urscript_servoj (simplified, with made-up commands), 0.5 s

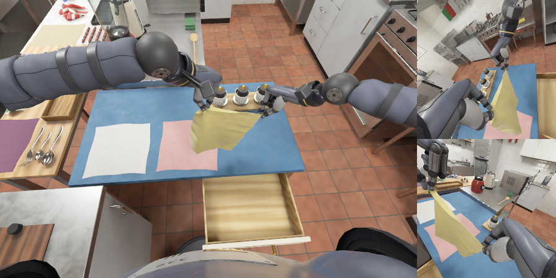R joints 70 69 -89 110 85 -29 23, 506 -211 1117, -10 41 -91, 93 35 6, 0, tips 10 43 123, 17 50 125, 6 45 63, -10 43 56, -22 41 51. L joints 83 27 -85 111 63 -64 39, 484 -36 1204, 0 -1 -100, -66 75 -1, 0, tips 14 -32 124, 18 -45 124, 6 -45 63, -10 -43 56, -22 -41 51. Torso joints 912. Base. Head -5 58. Camera 119 -6 1609, 53 -5 -85, -9 -100 0
right: servoj([1.2133, 1.2060, -1.5561, 1.9137, 1.4868, -0.5141, 0.4088])
right: rq_move(255)
right: set_thumb([0.010, 0.043, 0.123])
right: set_index([0.017, 0.050, 0.125])
right: set_middle([0.006, 0.045, 0.063])
right: set_ring([-0.010, 0.043, 0.056])
right: set_little([-0.022, 0.041, 0.051])
left: servoj([1.4511, 0.4789, -1.4792, 1.9426, 1.0924, -1.1121, 0.6854])
left: rq_move(255)
left: set_thumb([0.014, -0.032, 0.124])
left: set_index([0.018, -0.045, 0.124])
left: set_middle([0.006, -0.045, 0.063])
left: set_ring([-0.010, -0.043, 0.056])
left: set_little([-0.022, -0.041, 0.051])
set_torso([0.912])
set_base([0.000, 0.000, 0.0000])
set_head([-0.0876, 1.0110])

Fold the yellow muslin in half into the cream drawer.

right: servoj([1.3145, 1.2543, -1.5761, 1.9963, 1.2679, -0.6943, 0.4946])
right: set_thumb([0.019, 0.070, 0.110])
right: set_index([0.023, 0.022, 0.110])
right: set_little([-0.021, 0.041, 0.051])
left: servoj([1.3942, 0.4070, -1.5155, 1.8696, 0.9968, -1.0888, 0.7338])
left: set_thumb([0.018, -0.060, 0.113])
left: set_index([0.023, -0.020, 0.109])
left: set_ring([-0.010, -0.044, 0.056])
left: set_little([-0.021, -0.041, 0.051])
set_torso([0.913])
set_base([0.000, 0.000, 0.0004])
